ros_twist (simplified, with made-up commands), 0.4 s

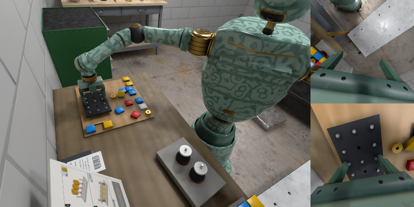R 393 -663 42, 4 4 -100, -77 63 0, 89. L 507 355 257, 0 0 -100, 0 100 0, 110. Base. Camera 882 -148 625, -70 -25 -67, -40 91 7

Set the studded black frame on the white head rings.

right_twist: {linear: {x: 0.035, y: 0.082, z: 0.112}, angular: {x: -0.02, y: -0.01, z: 0.02}}
right_gripper: {position: 0.079}
left_twist: {linear: {x: 0.000, y: 0.000, z: 0.000}, angular: {x: 0.00, y: 0.00, z: 0.00}}
left_gripper: {position: 0.110}
cmd_vel: {linear: {x: 0.000, y: 0.000}, angular: {z: 0.000}}
